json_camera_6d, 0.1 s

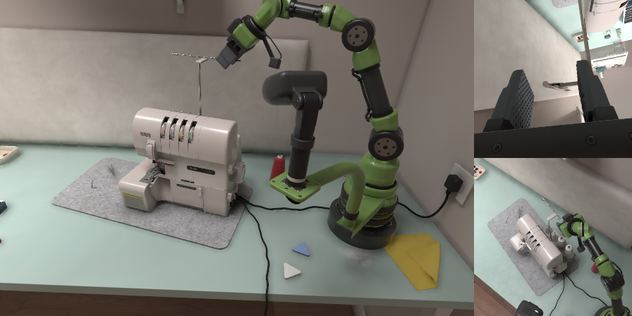R -26 -267 786, -65 52 55, -32 47 -82, 46. Camera 581, 4 -87 -49
{"arm": {"position": [-0.026, -0.267, 0.786], "rotation": [0.686, 0.713, 0.141, -0.320, 0.470, -0.823], "gripper": 0.046}}

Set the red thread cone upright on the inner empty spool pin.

{"arm": {"position": [0.009, -0.223, 0.802], "rotation": [0.694, 0.713, 0.102, -0.415, 0.511, -0.753], "gripper": 0.046}}
